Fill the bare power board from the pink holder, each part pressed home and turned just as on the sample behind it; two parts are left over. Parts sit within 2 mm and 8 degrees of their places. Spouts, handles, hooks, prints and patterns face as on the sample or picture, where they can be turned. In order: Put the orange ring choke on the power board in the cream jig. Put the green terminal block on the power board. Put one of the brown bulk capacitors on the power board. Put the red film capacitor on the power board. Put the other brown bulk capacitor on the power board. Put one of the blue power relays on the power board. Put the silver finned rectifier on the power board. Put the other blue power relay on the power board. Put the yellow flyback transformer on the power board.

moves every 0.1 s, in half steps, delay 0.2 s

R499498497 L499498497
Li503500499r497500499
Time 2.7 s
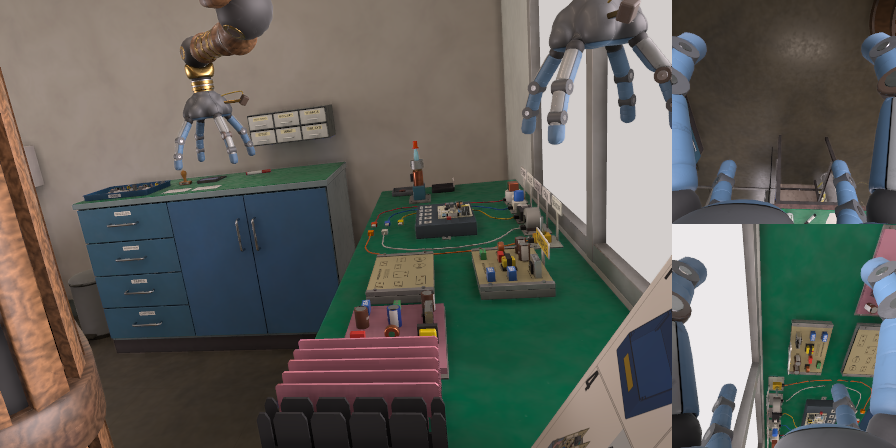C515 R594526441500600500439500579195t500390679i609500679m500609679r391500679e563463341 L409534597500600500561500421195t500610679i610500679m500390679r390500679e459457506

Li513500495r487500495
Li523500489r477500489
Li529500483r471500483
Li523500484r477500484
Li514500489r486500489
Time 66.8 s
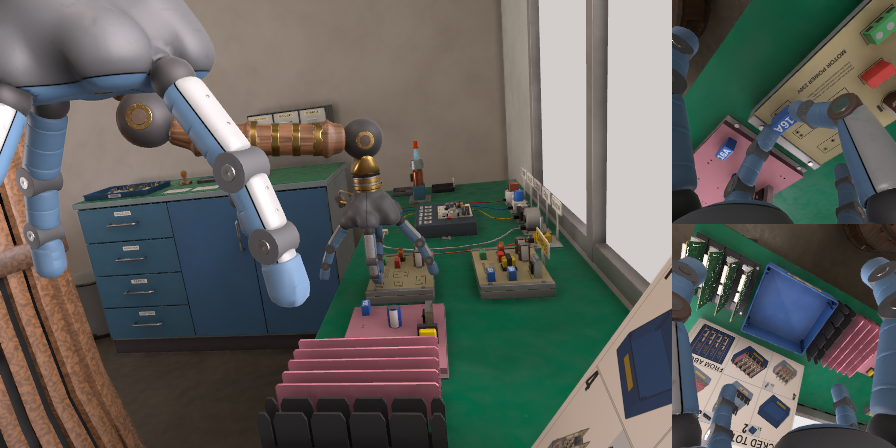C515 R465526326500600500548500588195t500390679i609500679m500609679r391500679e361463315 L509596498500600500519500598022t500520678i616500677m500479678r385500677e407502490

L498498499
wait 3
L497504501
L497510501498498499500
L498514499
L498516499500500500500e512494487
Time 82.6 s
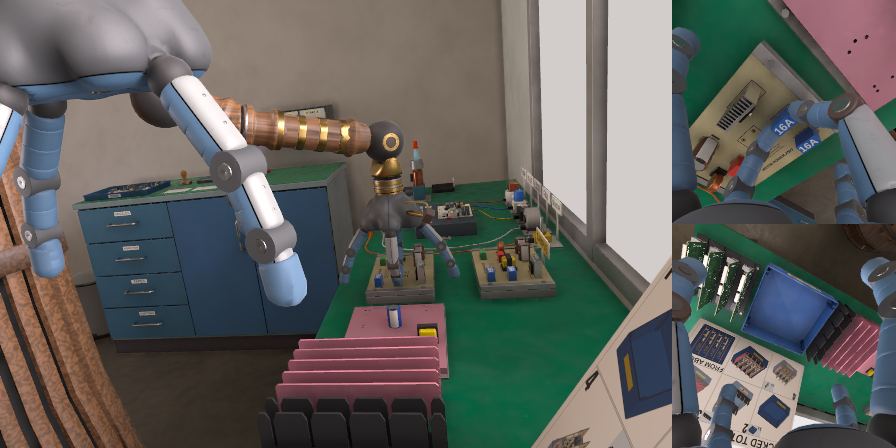C515 R464526326500600500548500588195t500390679i609500679m500609679r391500679e361463315 L519599496500600500481500402021t500520677i615500677m500479677r384500677e423494473

L497530503
hold
hold
L497516503
L497506503t500483491m501525486
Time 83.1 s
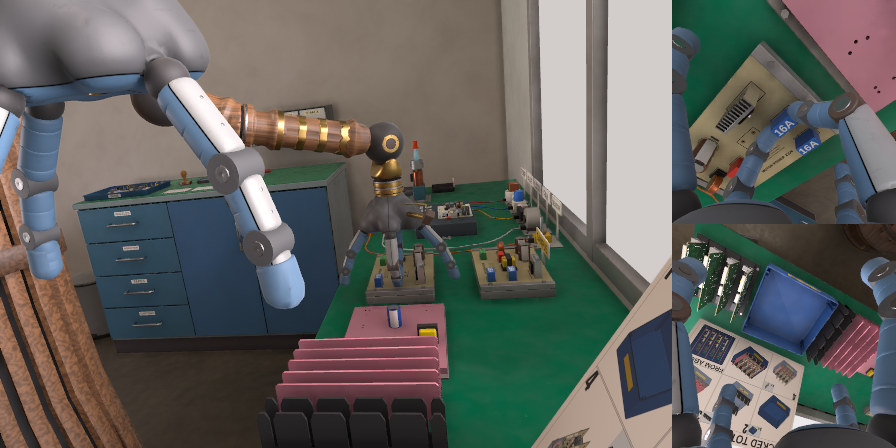C515 R464526326500600500548500588195t500390679i609500679m500609679r391500679e361462315 L519599496500600500481500402021t500520677i615500677m499479676r384500677e424493473

L497502503t500494497m500509496e502496492
L497498503t500500499m499500500
Lt500501499m500499500
hold
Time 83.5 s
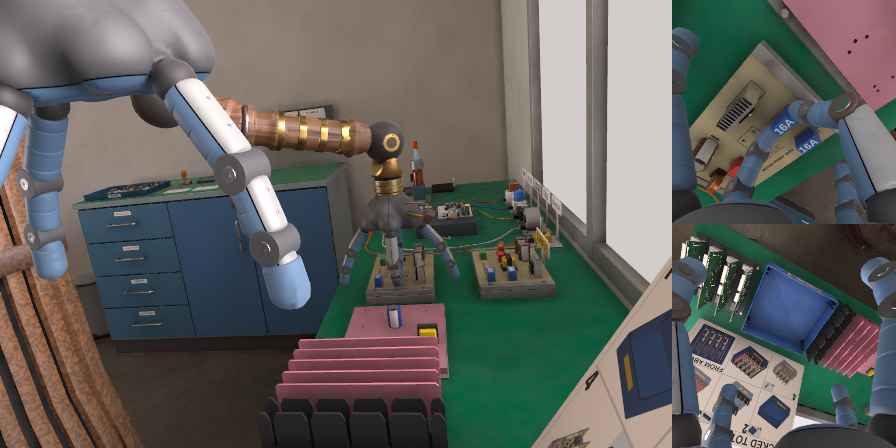C515 R465526326500600500548500588195t500390679i609500679m500609679r391500679e361463315 L519599496500600500481500402022t500521678i615500677m499479677r384500677e423494472

hold
L497498501i502500499r498500499
L497492501
L498484499
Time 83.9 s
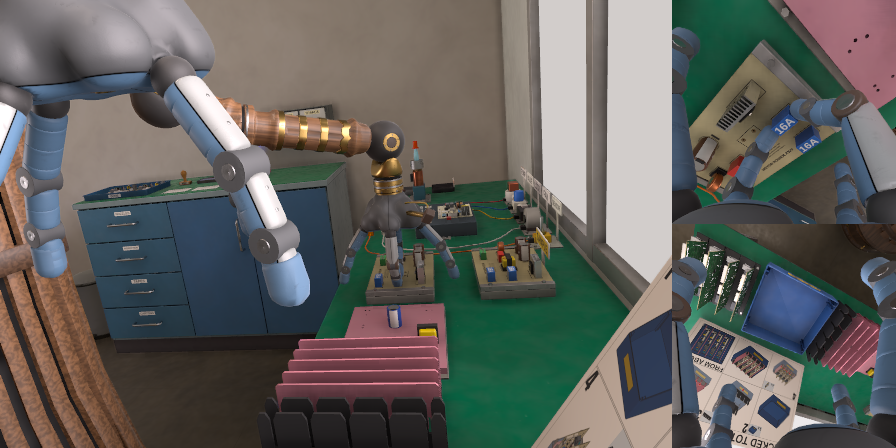C515 R465526326500600500548500588195t500390679i609500679m500609679r391500679e361463315 L519599496500600500481500402026t500523677i615500677m500477677r384500677e423494472

L498474499
L498468493t500498499m499501499
L499474470t500501500i507500497m500500499r493500496
L503482444501500498500t500504501i515500492m500496501r483500490
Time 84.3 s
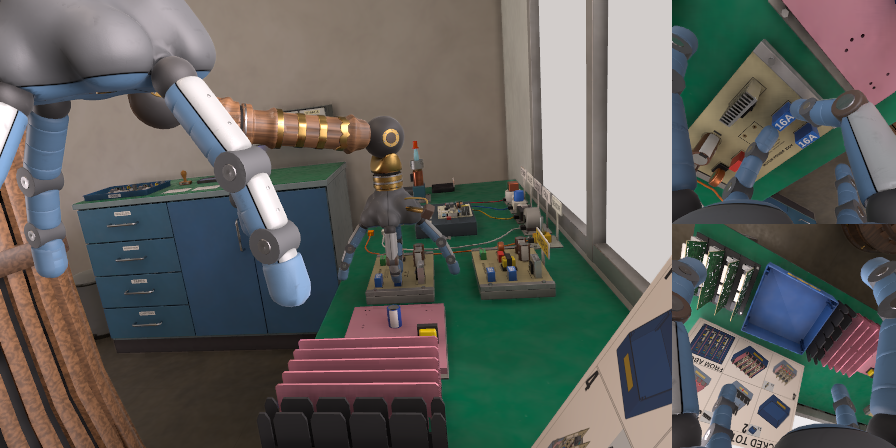C515 R465526326500600500548500588195t500390679i609500679m500609679r391500679e361463315 L519596496500600500481500402026t500523677i617500676m500477677r383500677e422494472

L508490416t500505502i517500490m501495502r481500488
L509496400499500497500t500504502i516500490r481500487
L511498392499500496500t500503501i513500491r486500490
L511500392499500496500t500499501i512500491m500501501r490500492
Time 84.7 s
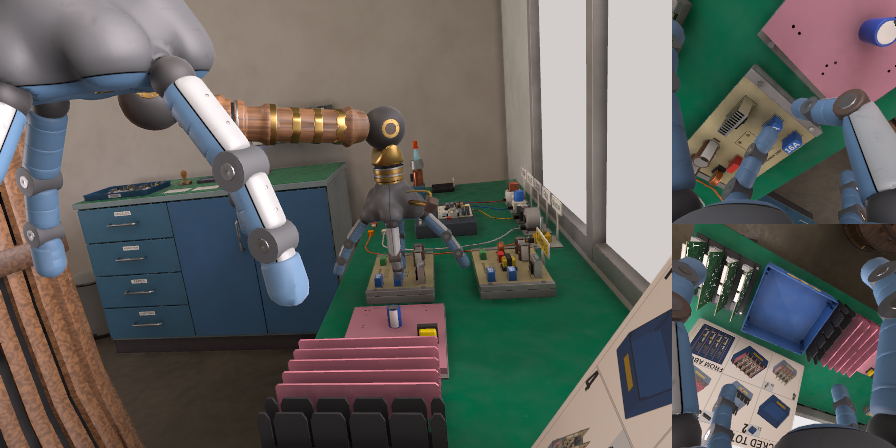C515 R465526326500600500548500588195t500390679i609500679m500609679r391500679e361463315 L520592484501600500481500402031t500525678i629500670m499475678r369500669e419494468

L509502392499500496500t500496498i507500494m500505498r496500497
L509504392497500495500t500498500i505500496m500502500r498500498
L509506398
L508508408499500497500
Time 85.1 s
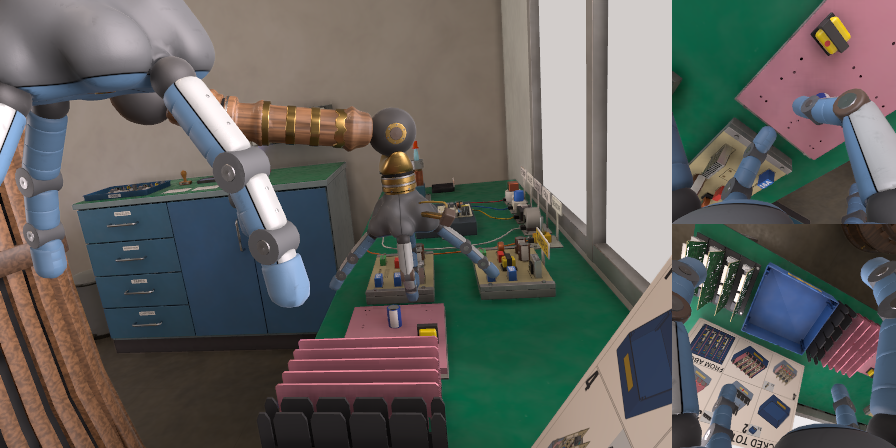C515 R465526326500600500548500588195t500390679i609500679m500609679r391500679e361463315 L523592460504600500481501402032t500526679i644500659m500474679r355500659e419491460

L505508437499500497500
L502506467499500497500
L499502489
hold
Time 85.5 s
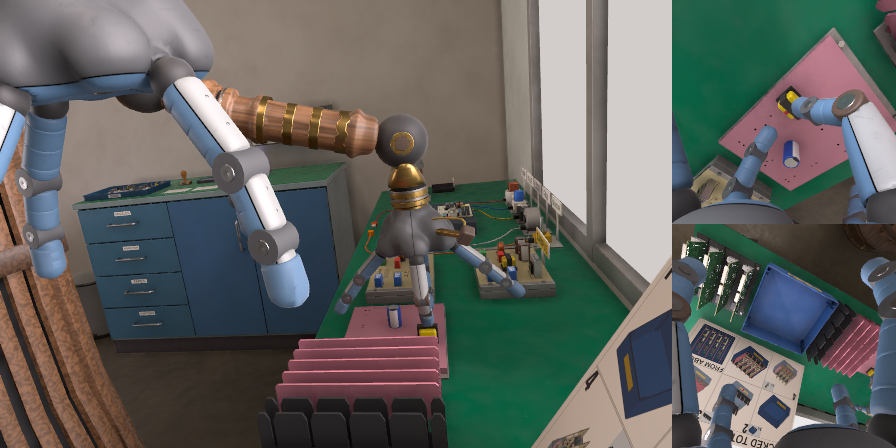C515 R465526326500600500548500588195t500390679i609500679m500609679r391500679e361463315 L525594440506600500482501402031t500525679i646500657m500475679r354500658e423486453

hold
hold
hold
hold
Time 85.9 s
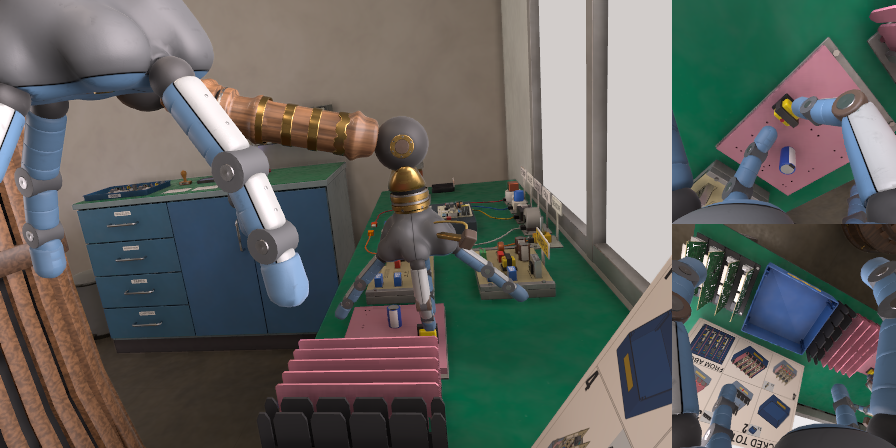C515 R465526326500600500548500588195t500390679i609500679m500609679r391500679e361463315 L525594438507600499482500402031t500525679i646500658m500475679r354500658e424486453

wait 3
L497508503
L497520503
L499524504
L499522502t500497500m500502500
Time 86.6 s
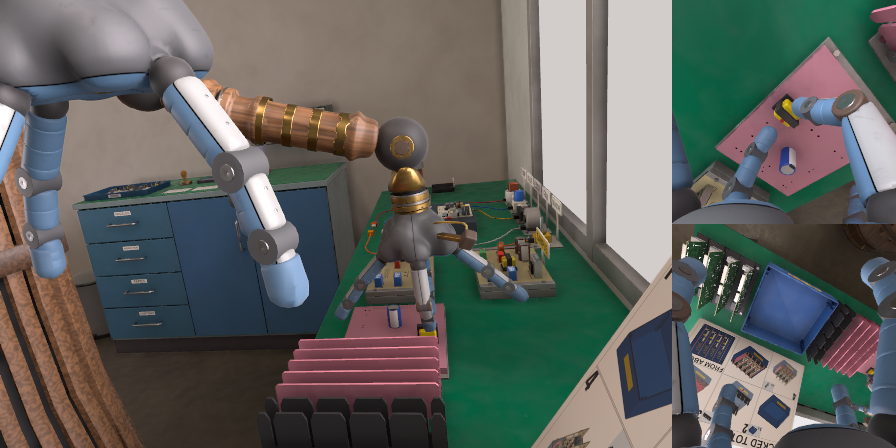C515 R465526326500600500548500588195t500390679i609500679m500609679r391500679e361463315 L525595438507600499481500402031t500525679i646500658m500475679r354500658e424486453

L497516501t500495500m500505500
L497510503t500495500
Lt500495500m500505500
Lt500499499m500501499
